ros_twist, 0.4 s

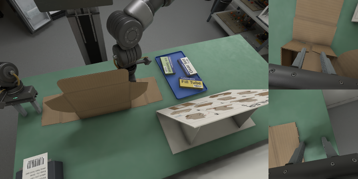R 546 -279 15, 34 0 -94, 0 -100 0, 49. L 555 150 83, 1 0 -100, 100 -3 1, 41. Base. Camera 872 77 629, -47 16 -87, 25 97 4

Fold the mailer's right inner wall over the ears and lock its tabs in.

right_twist: {linear: {x: -0.001, y: 0.017, z: 0.002}, angular: {x: 0.00, y: 0.00, z: 0.00}}
right_gripper: {position: 0.050}
left_twist: {linear: {x: 0.000, y: 0.000, z: 0.000}, angular: {x: 0.00, y: 0.00, z: 0.00}}
left_gripper: {position: 0.043}
cmd_vel: {linear: {x: 0.000, y: 0.000}, angular: {z: 0.000}}
